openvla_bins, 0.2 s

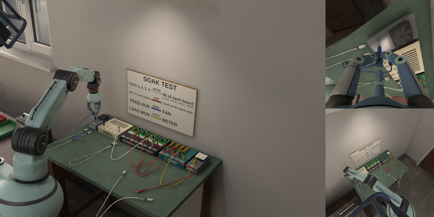R -431 31 2193, -2 89 45, 100 6 -7, 2, tips 0 -7 146, 7 5 147, -11 5 148. Base. Camera 1131, 3 -89 -45

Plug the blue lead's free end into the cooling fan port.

130 130 130 128 128 128 0 128 128 128 128 128 128 128 128 128 128 128 128
